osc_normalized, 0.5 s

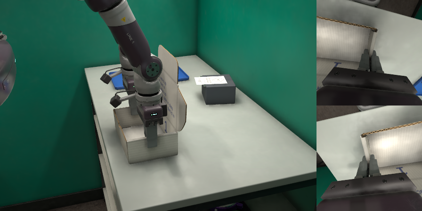R 481 -107 61, 0 0 -100, -2 100 0, 9. L 477 103 62, 0 4 -100, -2 100 4, 10. Base. Camera 291 -958 585, 22 88 -43, 96 -26 -4

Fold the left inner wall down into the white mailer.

[-0.002, 0.000, 0.001, 0.000, 0.000, 0.000, 1.00, -0.002, -0.003, -0.031, -0.045, -0.007, 0.008, 0.84, 0.000, 0.000, 0.000]
